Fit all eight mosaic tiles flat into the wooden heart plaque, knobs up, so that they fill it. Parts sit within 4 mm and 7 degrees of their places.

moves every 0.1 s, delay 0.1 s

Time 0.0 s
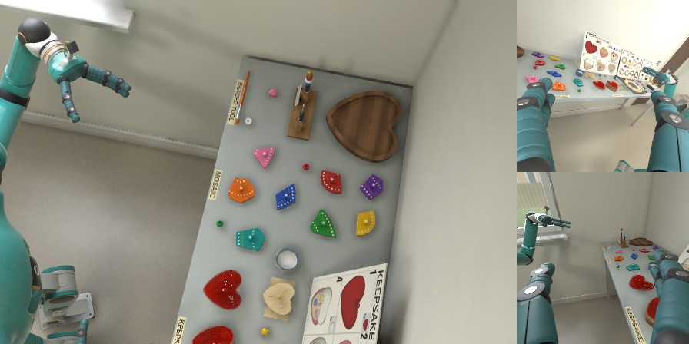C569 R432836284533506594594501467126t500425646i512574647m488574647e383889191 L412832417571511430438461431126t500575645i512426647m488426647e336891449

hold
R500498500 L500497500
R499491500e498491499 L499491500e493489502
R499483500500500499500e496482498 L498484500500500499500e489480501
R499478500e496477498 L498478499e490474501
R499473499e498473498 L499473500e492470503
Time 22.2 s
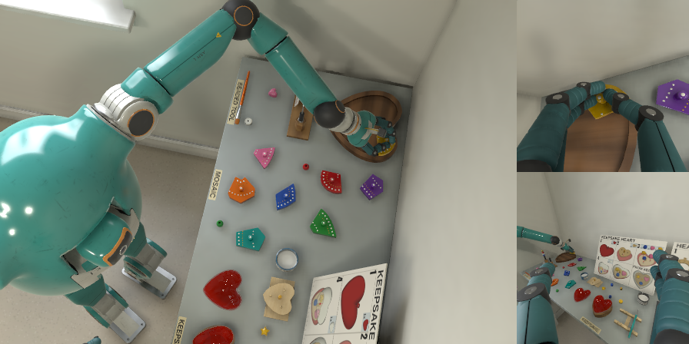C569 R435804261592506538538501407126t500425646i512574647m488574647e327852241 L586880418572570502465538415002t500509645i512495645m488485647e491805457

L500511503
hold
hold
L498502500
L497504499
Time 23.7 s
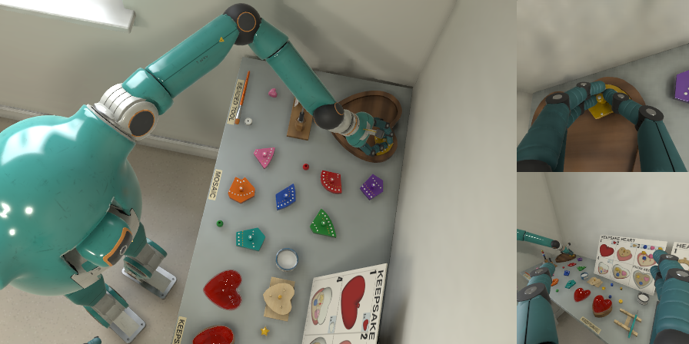C569 R435804261592506538538501407126t500425646i512574647m488574647e327852241 L586889420572570502465539415002t500509645i512495645m488485647e491811456

L500501500500497500500t500499500m500501500
L500501499t500501500i500499500m500499500
Lt500503500i500497500m500498500
Lt500504500i500496500m500497500
Lt500505500i500496500m500497499
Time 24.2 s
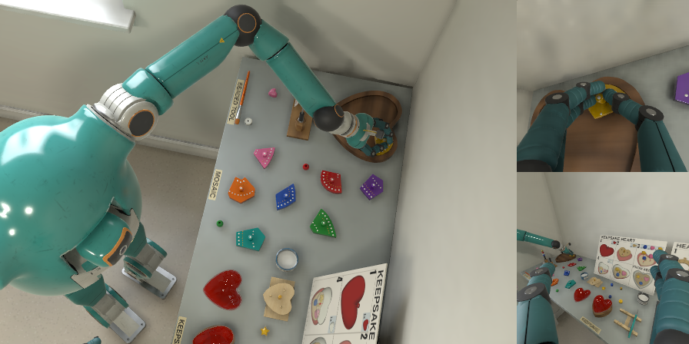C569 R435804261592506538538501407126t500425646i512574647m488574647e327852241 L586889420572570504467539414003t500509645i512494645m488484648e492811456

hold
L499498499t500507501i500495500m500497500
L496487496499499501500t500512502i500491501
L491475490499497501500t500512502m500499500
L480475476500491502500t500505501i500494501m500501500e502488496
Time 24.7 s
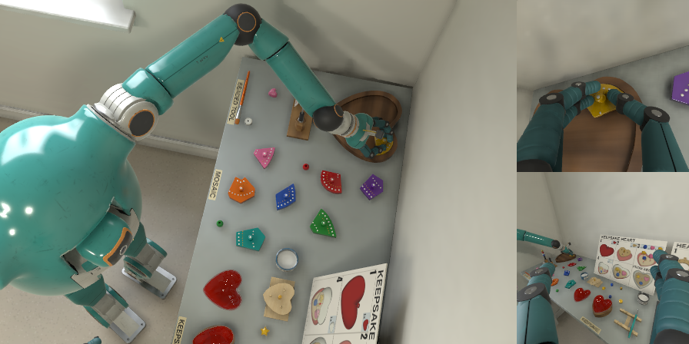C569 R435804261592506538538501407126t500425646i512574647m488574647e327852241 L585887419571570504467538414015t500516645i512488645m488480647e491810456

L470482461500484503500t500500499i500497501
L465488454500480504500t500498500
L462491452499478504500
L461495451499478504500t500499500i500499500
L462497452499478504500
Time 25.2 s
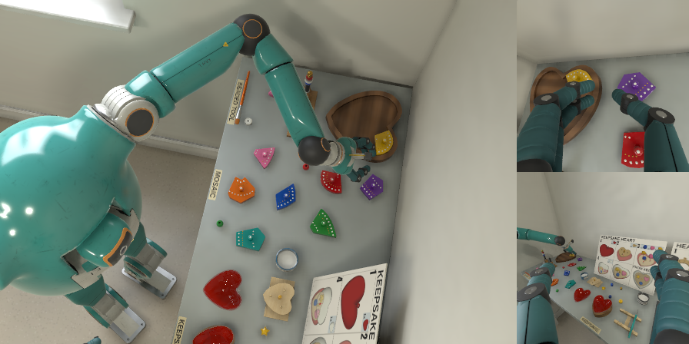C569 R435804261592506538538501407126t500425646i512574647m488574647e327852240 L569877399564574523492536407023t500521646i512481647m488481647e498814449

L461500451499477505500e524527447
L461503450499477505500e523513441
L462504451499478503500e519501439
L463507454498479503500e515496442
L467506459498481503500e509492449
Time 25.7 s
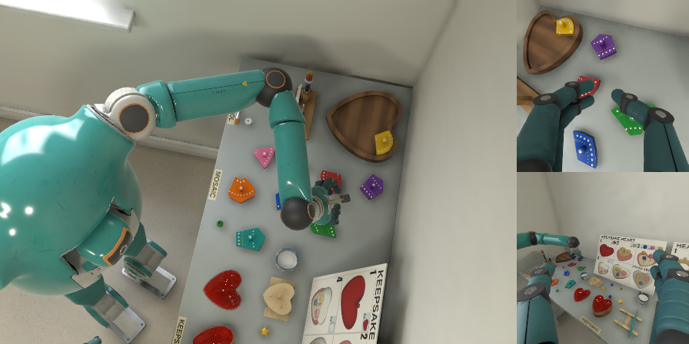C569 R435804261592506538538501407126t500425646i512574647m488574647e327852241 L548878372544578544529534410022t500520645i512481647m488481647e511824421

L470508465498483503500e505491455
L478504472498486502500e502491466
L483505479499490502500e501495474
L490503489499495501500e500498487
hold
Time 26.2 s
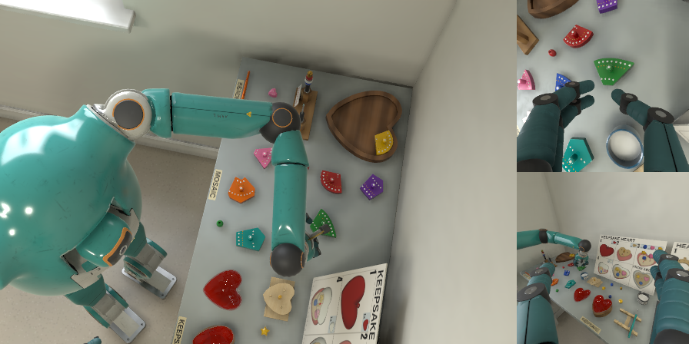C569 R435804261592506538538501407126t500425646i512574647m488574647e327852241 L534881355527581552552533421022t500520645i512481647m488481647e514820398

L500500500
hold
L502500501
L509501507e501493506
L518503514e502487510
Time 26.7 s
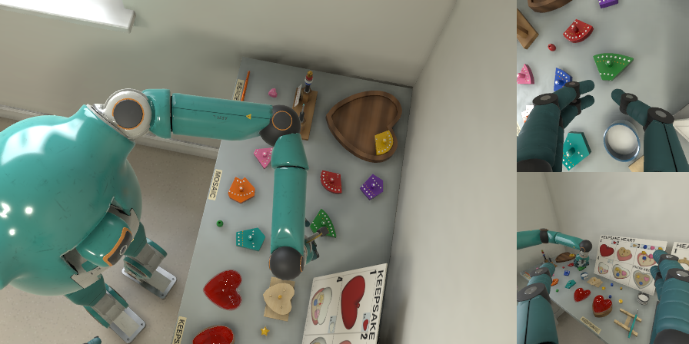C569 R435804261592506538538501407126t500425646i512574647m488574647e327852241 L533881354527582551553532421022t500520645i512481647m488481647e514820398

L524505519e501484512
L525509520e500489512
L521513516
L513517511
L507515505
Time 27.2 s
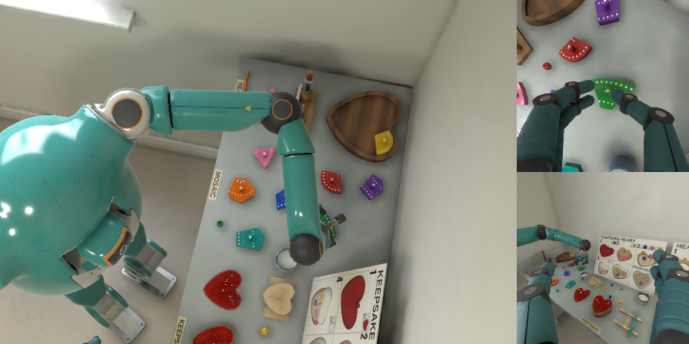C569 R435804261592506538538501407126t500425646i512574647m488574647e327852241 L544885363526582551553532421022t500520645i512481647m488481647e514815403

L502512501
L500508500
hold
hold
hold
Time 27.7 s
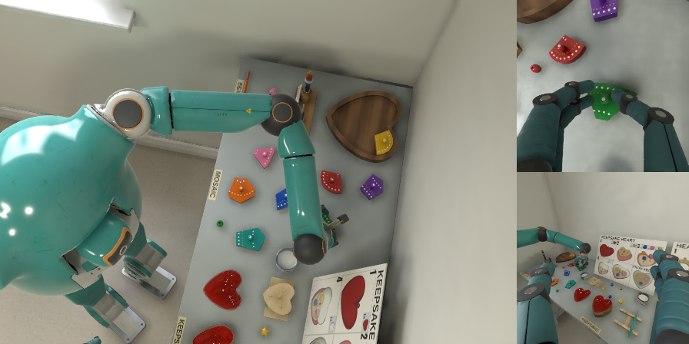C569 R435804261592506538538501407126t500425646i512574647m488574647e327852241 L546890365527582551553532421022t500520645i512481647m488481647e514818403

L499499500t500496501i500505500m500506500
L498499500
R500500500 L499501500t500495500i500505500m500506499
L500504500t500494500i500505500m500506500
L500504500t500494500i500505500m500506500
Lt500495500i500505500m500505500
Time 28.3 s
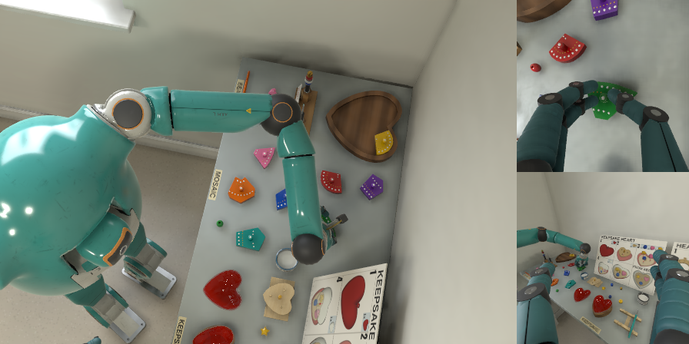C569 R435804261592506538538501407126t500425646i512574647m488574647e327852241 L546891364527582551553532421010t500514645i512486647m488487647e514818403

L500503501t500501500i500506500m500500499
Li500506500
Li500506500
Lt500496499i500501498m500506498
Lt500493498i500502498m500509498
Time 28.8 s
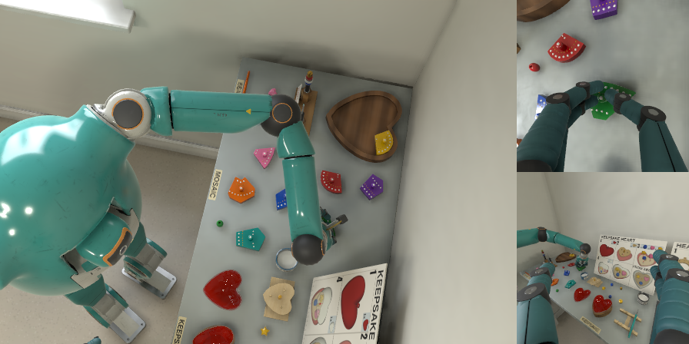C569 R435804261592506538538501407126t500425646i512574647m488574647e327852241 L546891364527582551553532421004t500511645i512494647m488487647e514818403

Lt500491497i500503497m500511497
L500500501
L500499501m500511496
L500495500
L500489500t500496499i500498501m500509497
L500484500t500498500i500497502m500507498
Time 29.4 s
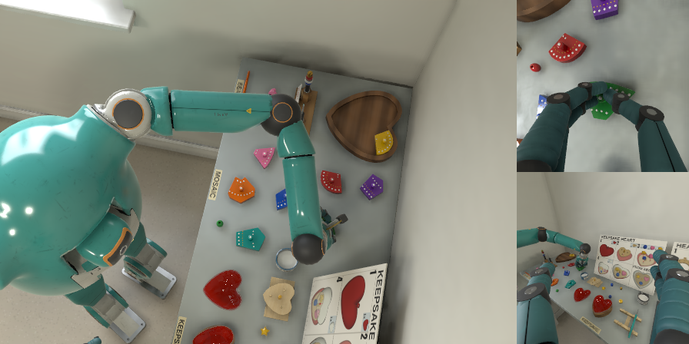C569 R435804261592506538538501407126t500425646i512574647m488574647e327852241 L546891365527582551553532421000t500509645i512497644m488487648e514818403

L500482500t500498499
L500488500i500498501
L500495500t500496498
hold
L500500500
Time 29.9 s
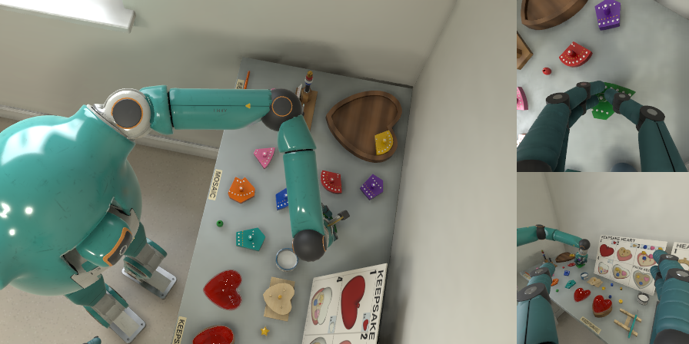C569 R435804261592506538538501407126t500425646i512574647m488574647e327852241 L546884365527582551553532421003t500511645i512494646m488488648e514814405

L499499501500498500500
L497493507500491500500
L496488515500483500500e500489505
L493490522500474500500e500482505
L491494528500468500500e499485508
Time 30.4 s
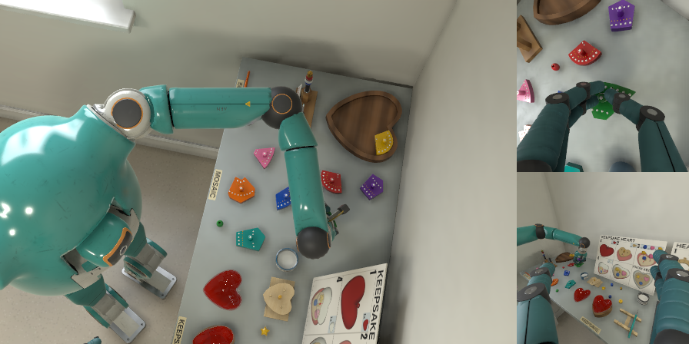C569 R435804261592506538538501407126t500425646i512574647m488574647e327852241 L544881368520582554563532429003t500511645i512494646m488488648e514812406

L491497531500465500500e498493514
L491499532500464500500e497492516
L489501533500463501500e497494520
L490499532500463501500e496497525
L491500532500464501500
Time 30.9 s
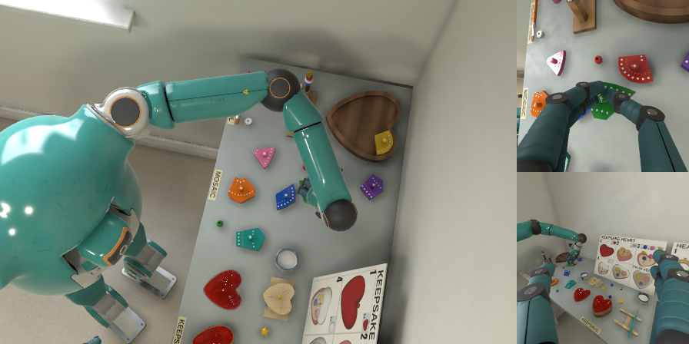C569 R435804261592506538538501407126t500425646i512574647m488574647e327852241 L538879385482582555593531483003t500511645i512494646m488488648e512806414

L493499531500463500500
L495499529500463500500
L498500529500463501500
L502499526500464501500
L505499524500464500500
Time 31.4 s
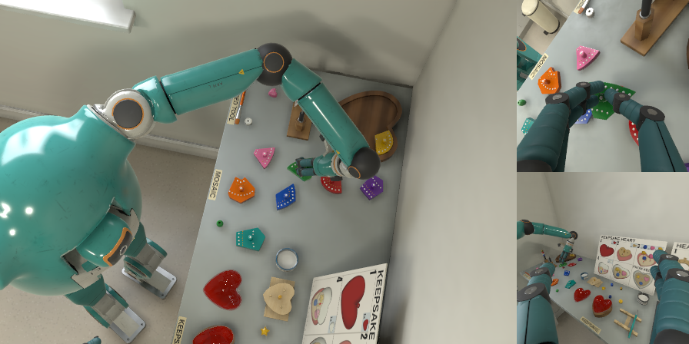C569 R435804261592506538538501407126t500425646i512574647m488574647e327852240 L533879401450582530581532549003t500511645i512494646m488488648e508806429

L508499522500464500500
L512499520500464500500
L516500517500464500500
L519500515500463500500
L522499513500464500500t500495498i500501499m500507497
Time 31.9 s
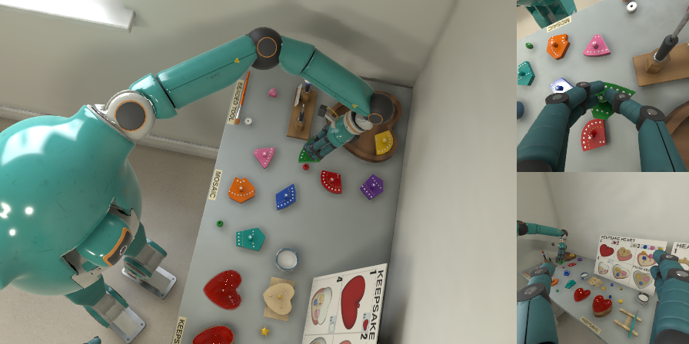C569 R435804261592506538538501407126t500425646i512574647m488574647e327852240 L538879412443582491531532590003t500511645i512494646m488488648e504807439

L525498511500464500500t500494498m500508497
L528499509500464500500t500493497i500502499
L530499508500463500500t500492497i500502499m500509497
L531500507499463500500i500502499m500510496
L531500507499464500500
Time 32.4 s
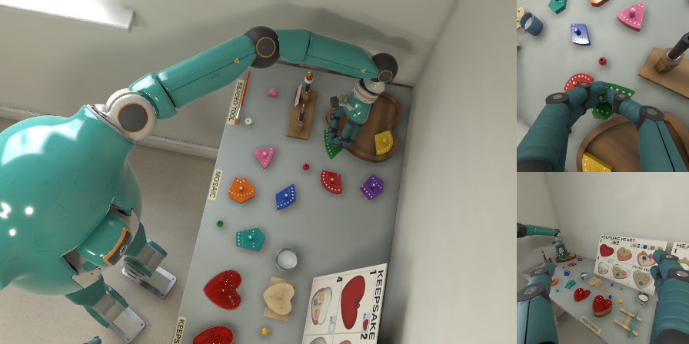C569 R435804261592506538538501407126t500425646i512574647m488574647e327852240 L553878417462582456465531588001t500510645i512496645m488488648e503810441

L529500506500465500500
L527500505500467500500
L523502505500472500500
L520505504500476500500
L514511502500484499500t500494497m500509496
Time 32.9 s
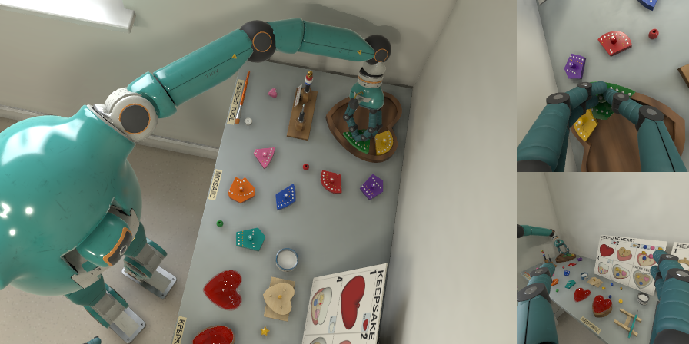C569 R435804261592506538538501407126t500425646i512574647m488574647e327852240 L569879420496582442420531550000t500509645i512497644m488488648e500810446

L508514501500491499500t500497498i500498501m500507497
L503511501t500498499i500497502
Lm500507498
Lt500496499i500498501m500506498
hold
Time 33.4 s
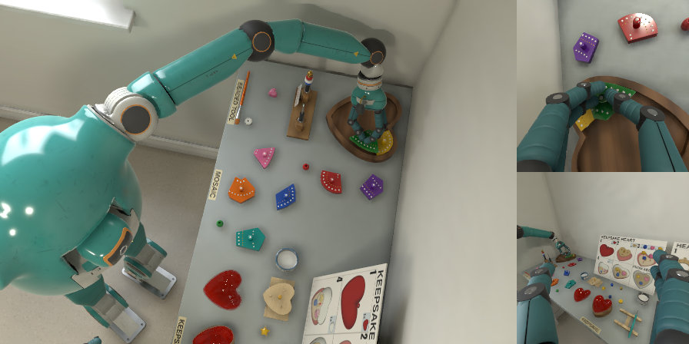C569 R435804261592506538538501407126t500425646i512574647m488574647e327852240 L573884421506581442412532536002t500511645i512495646m488488647e500812446

hold
L499502501
L498505502
L498506501
L499506500
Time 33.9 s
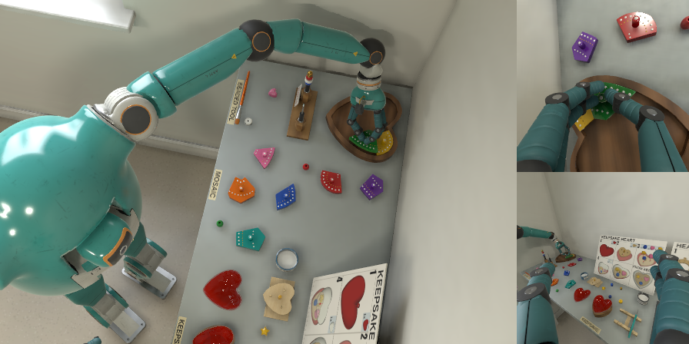C569 R435804261592506538538501407126t500425646i512574647m488574647e327852240 L573885422506582442413532536003t500511646i512494646m488488648e499812447

L500506500
L501506500
L501506498
L501505498500499500500
L501503499
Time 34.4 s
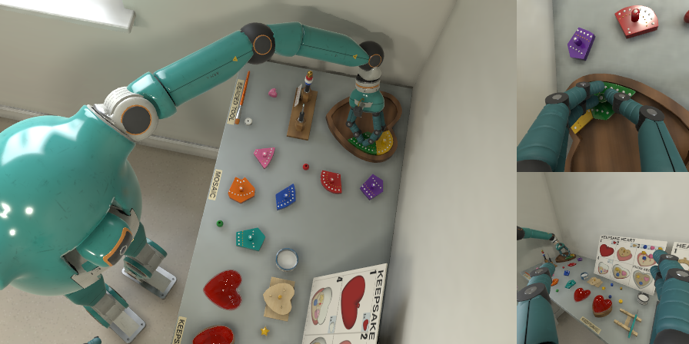C569 R435804261592506538538501407126t500425646i512574647m488574647e327852240 L573888421506581442413532537003t500511646i512494646m488488648e500814446

hold
hold
hold
L500501499500498500500t500498499m500503499
L499501499500497500500t500501500m500501500
Lt500502500i500498500m500499500
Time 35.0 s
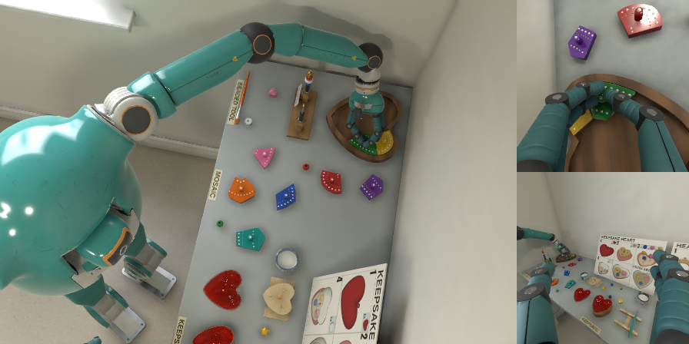C569 R435804261592506538538501407126t500425646i512574647m488574647e327852240 L573889421508582443412532534003t500510645i512494646m488487648e500814446

Lt500504500i500497500m500498500
Lt500505500i500495500m500496499
hold
Lt500505501m500498500
L500498500t500508501i500494500m500497500
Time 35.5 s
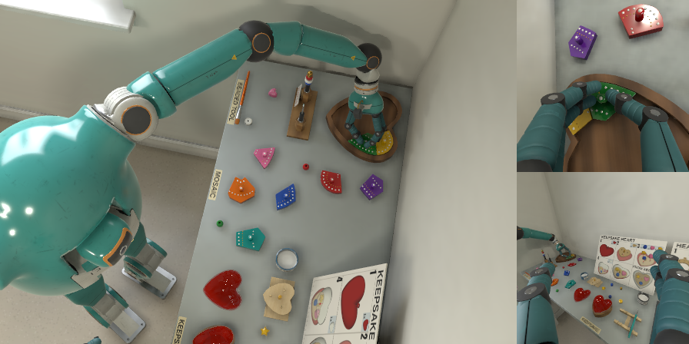C569 R435804261592506538538501407126t500425646i512574647m488574647e327852240 L573889421508581443411532533009t500512644i512489646m488483647e499813447

L499487498501504500500t500511502i500492501m500497500
L497475493502510500500t500511502
L493476482506519499500t500503501
L489485472510528498500m500500499
L486494467511532497500t500497499
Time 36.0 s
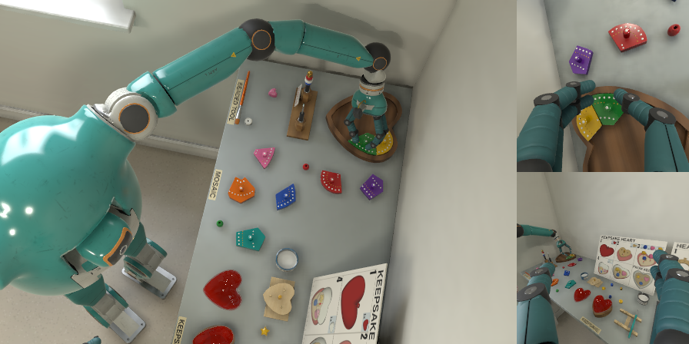C569 R435804261592506538538501407126t500425646i512574647m488574647e327852240 L570881415497585448421530554025t500523646i512482647m488480647e500809445

L486498467511532496500
L487501471510530495500e508491483
L488502475508525495500
L491502480505520495500
L493503485504516496500
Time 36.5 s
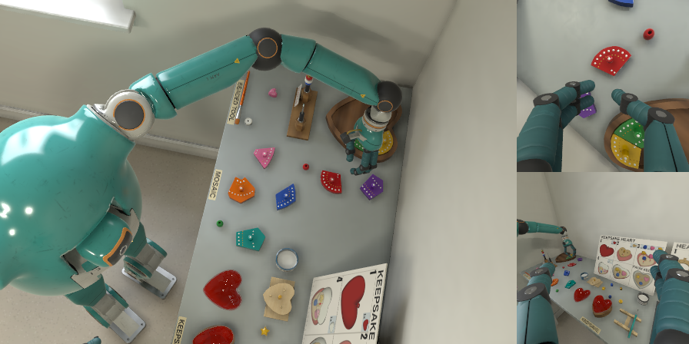C569 R435804261592506538538501407126t500425646i512574647m488574647e327852241 L563880400481594471464521591022t500520645i512481647m488481646e505805437

L496502491502508498500
hold
L500500500500500500500
hold
L498501500
L487504498
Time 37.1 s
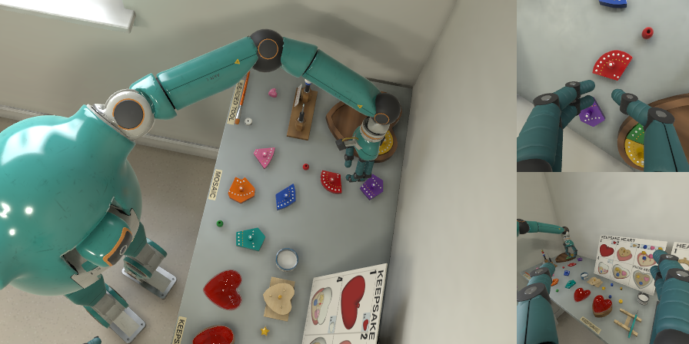C569 R435804261592506538538501407126t500425646i512574647m488574647e327852241 L562881397481595475475520595022t500520645i512482647m488481646e505804436

L475509496
L473515496
L477519496
L487519497
L496516499
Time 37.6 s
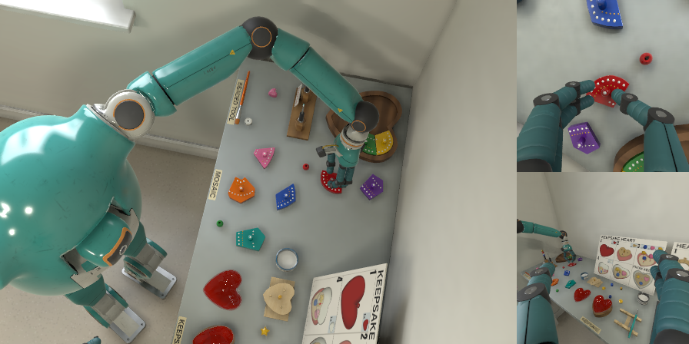C569 R435804261592506538538501407126t500425646i512574647m488574647e327852241 L550888395481595476475519595022t500520645i512482647m488481646e501802442

L499510500
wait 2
Lt500501501
L501500499t500497501i500505500m500504500
L501499499t500496501
L501500499t500496500i500505500m500504500
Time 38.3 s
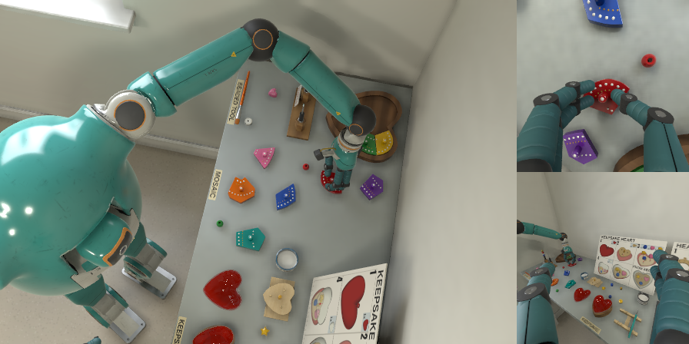C569 R435804261592506538538501407126t500425646i512574647m488574647e327852241 L550891395481595475475520595020t500519645i512482647m488481646e502804442

L501502499t500495500i500505500m500504500
L500503499t500494500i500505500m500504500
L500503500i500505500m500504500
L500503500t500495500i500506500m500499500
Lt500501500i500506500m500499500
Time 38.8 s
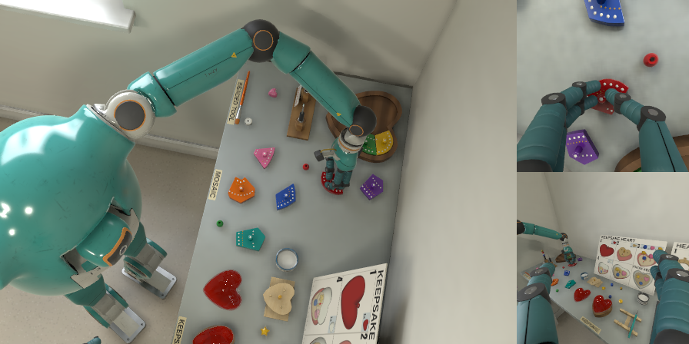C569 R435804261592506538538501407126t500425646i512574647m488574647e327852241 L550892394481595475475520595006t500511645i512490647m488486647e502804441

Lt500499499i500501499m500502499
Lt500498499i500502498m500507498
Lt500494498i500503497m500509497
Lt500493497i500504498m500509497
L500501500
L500500500
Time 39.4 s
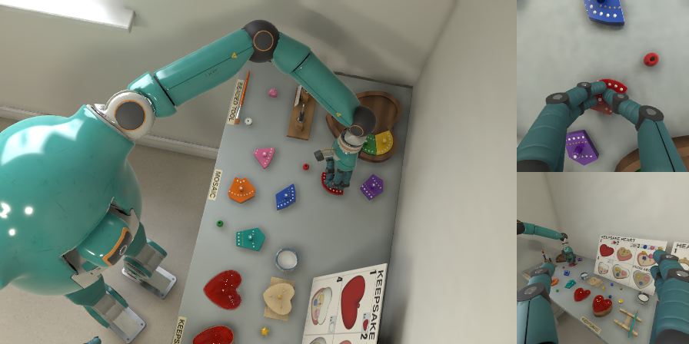C569 R435804261592506538538501407126t500425646i512574647m488574647e327852241 L550892394481595475475520595000t500508644i512496644m488486647e502804441

L500497500t500495498m500509497
L500492500
L500486500
L500482500
L500484500
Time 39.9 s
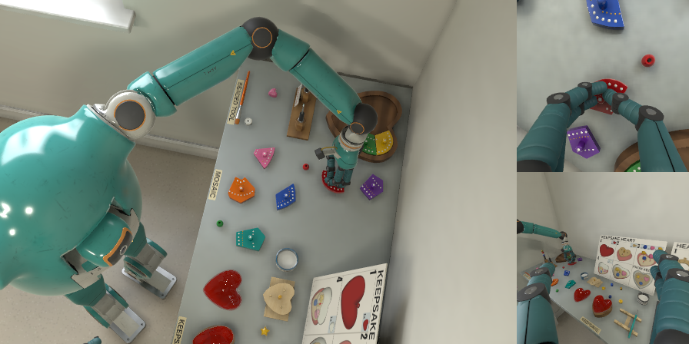C569 R435804261592506538538501407126t500425646i512574647m488574647e327852241 L550888394481595475475520595000t500508644i512497644m488486647e501803442

hold
hold
L500500500
hold
L500496503500504500500
L501488509500512500500
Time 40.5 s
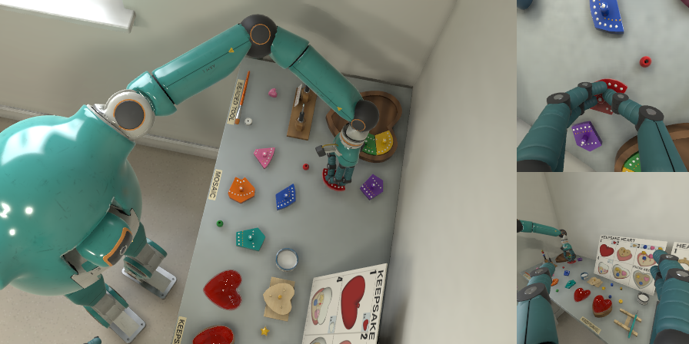C569 R435804261592506538538501407126t500425646i512574647m488574647e327852241 L550885394481595475475520595000t500508644i512497644m488486647e501801443

L503486515500521500500
L505492520500529500500
L505497523500533500500
L505499524500535500500
L505500525501536499500
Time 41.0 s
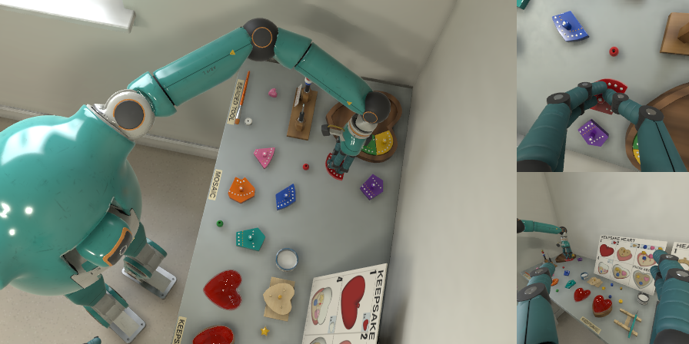C569 R435804261592506538538501407126t500425646i512574647m488574647e327852241 L552880403472595485517520597000t500508644i512497644m488486647e502802441

L505500524501537499500
L506500524500537500500
L506500523500537500500
L507500522501536499500e501497498
L509500522501536499500e500496499
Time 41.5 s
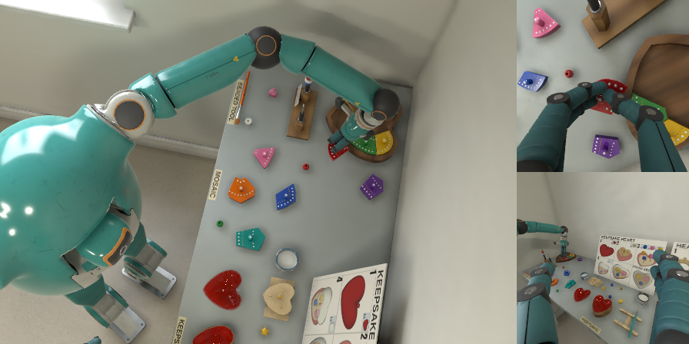C569 R435804261592506538538501407126t500425646i512574647m488574647e327852241 L555880417469595506575520563000t500508644i512497644m488486647e504805437

L510500520500537500500
L511499519500537500500
L513500518500537499500
L514500516500537499500
L515499515500536500500
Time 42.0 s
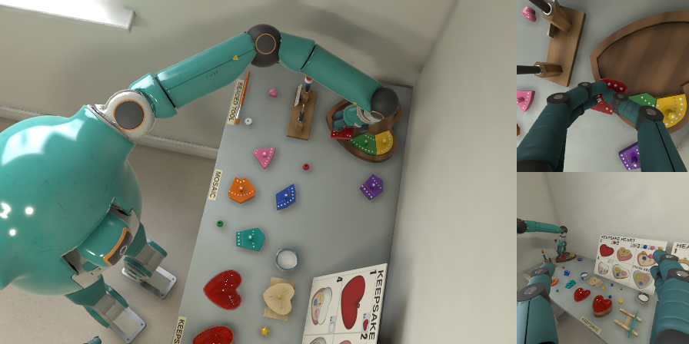C569 R435804261592506538538501407126t500425646i512574647m488574647e327852240 L561879429481595525598520500000t500508644i512497644m488486647e504803438

L516499514501536500500
L518499513501537499500
L519499512500537499500
L520499511500536500500
L521499510500536500500
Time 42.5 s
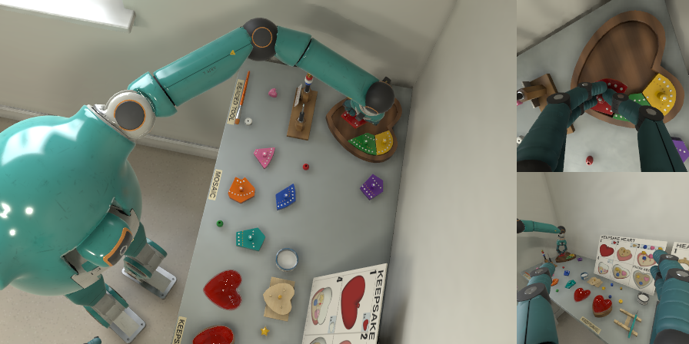C569 R435804261592506538538501407126t500425646i512574647m488574647e327852240 L571879437502595532574520436000t500508644i512497644m488486647e502802442

L522499510500537499500
L522500509500536499500
L521500509500535500500
L520501509500534500500e499502501
L518502509500531499500e500502500
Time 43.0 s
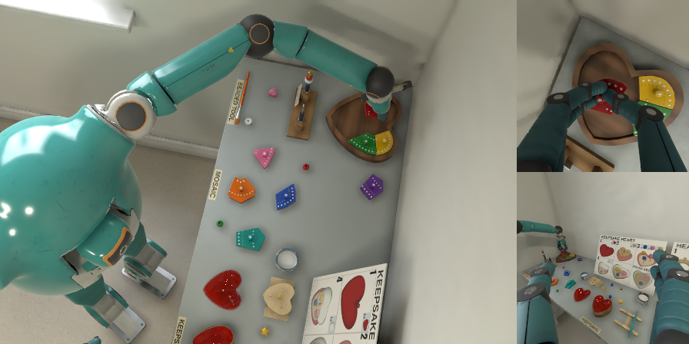C569 R435804261592506538538501407126t500425646i512574647m488574647e327852240 L583879442521595524517520404000t500508644i512497644m488486647e500803444

L516502507500527499500
L511507506501520500500
L507514503501512500500
L504513501500506499500
L501506501t500496499m500510497
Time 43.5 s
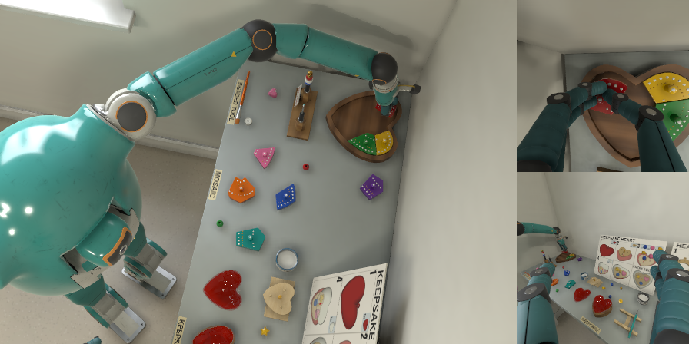C569 R435804261592506538538501407126t500425646i512574647m488574647e327852241 L590882446529595513475521405000t500508644i512497644m488486647e502807443

hold
hold
Lt500494498i500501500
L501502499
L503504499500501501500
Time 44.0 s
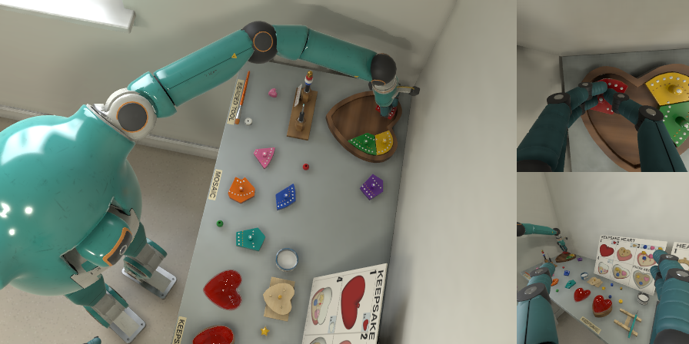C569 R435804261592506538538501407126t500425646i512574647m488574647e327852241 L591884446530595512473521406000t500509645i512497644m488487647e502808443

L503505499
L502505499t500493497i500501499m500510496
L501506499
L500506500
L500505501
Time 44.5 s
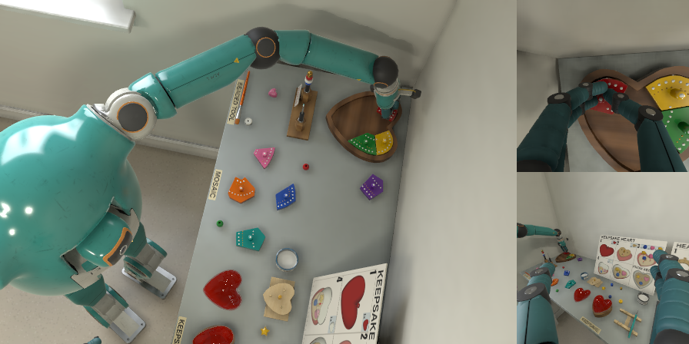C569 R435804261592506538538501407126t500425646i512574647m488574647e327852241 L592887445529595512472520406000t500509645i512498644m488487647e503810441

L502505501
L503504500
hold
hold
L500501500
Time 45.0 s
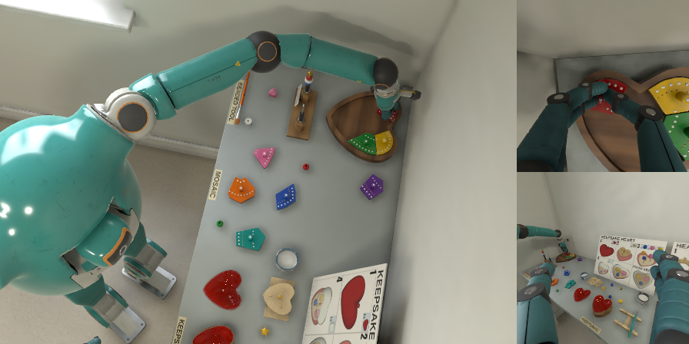C569 R435804261592506538538501407126t500425646i512574647m488574647e327852241 L592889446529595512472520406000t500509645i512498644m488487647e504812439

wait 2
L500501500500498501500t500497499m500505498
L501501500500497501500t500501500m500501500
Lt500502500i500498500m500499500
L500501500t500503500i500497500m500497500
Lt500504500i500495500m500496499
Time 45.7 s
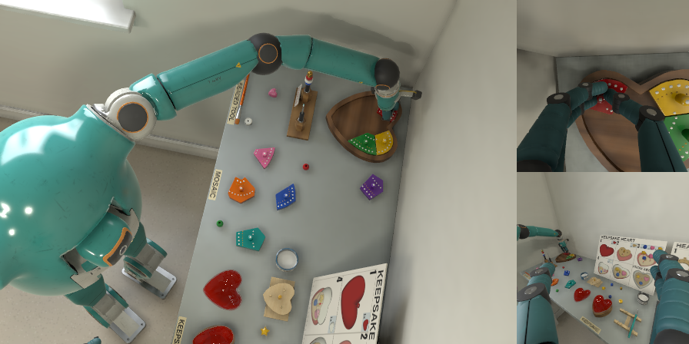C569 R435804261592506538538501407126t500425646i512574647m488574647e327852241 L592889446528595513475520405001t500510645i512497644m488485647e504812439

hold
L499499499t500506501i500495501m500497500
L496488496500500499500t500511501i500490502m500496500
L491478491500500498500t500512501i500489502m500499500
L480479483500498497500t500506500i500491502
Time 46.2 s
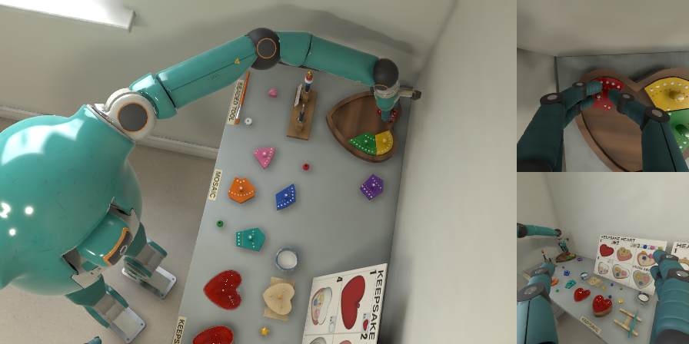C569 R435804261592506538538501407126t500425646i512574647m488574647e327852241 L591885444529595513475521405016t500518645i512489645m488480647e503810440

L471486474500495497500t500501500
L465491468501493496500i500497501
L460494462501492496500
L456495459501491496500t500499500
L455496457502490495500
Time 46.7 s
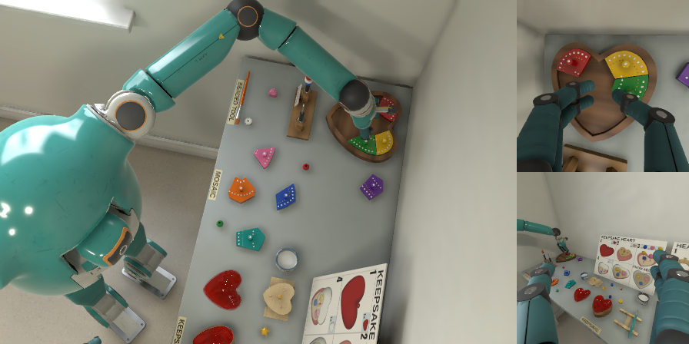C569 R435804261592506538538501408126t500425646i512574647m488574647e327852241 L574879427535592518487524404023t500521645i512481647m488481646e494797451

L455496457502490495500
L455496457502490496500
L456497459502490496500
L457498459502491496500e516504480
L457499458503491496500
